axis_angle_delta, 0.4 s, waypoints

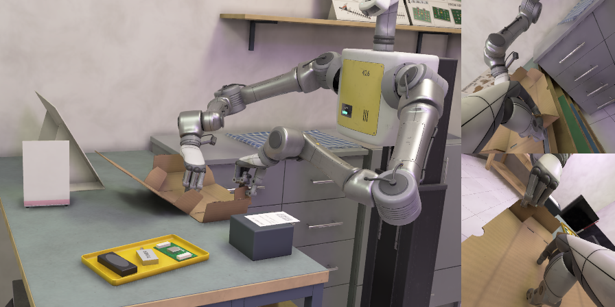R 624 -98 18, 18 1 -98, 4 100 2, 34, tips 13 16 133, 17 84 135, 7 47 78, -11 44 70. L 497 22 48, 18 -11 -98, -26 95 -16, 0, tips 19 -43 122, 20 -57 123, 7 -48 71, -11 -45 63. Base. Camera 1139 1469 522, -37 -90 -22, -93 36 6

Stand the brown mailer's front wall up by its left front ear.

right position: 0.0 0.0 -1.1; rotation: 0.89 0.40 0.21 1.0; gripper: 3.4; thumb: 0.0 0.0 0.0; index: 0.0 0.2 0.0; middle: 0.0 0.0 0.0; ring: 0.0 0.0 -0.1
left position: 3.5 0.3 0.7; rotation: -0.17 0.98 0.05 4.8; gripper: 0.0; thumb: 0.2 -1.6 -0.8; index: 0.4 1.6 -1.0; middle: 0.0 -0.1 -0.3; ring: 0.0 -0.1 -0.2
base: 0.0 0.0 0.0
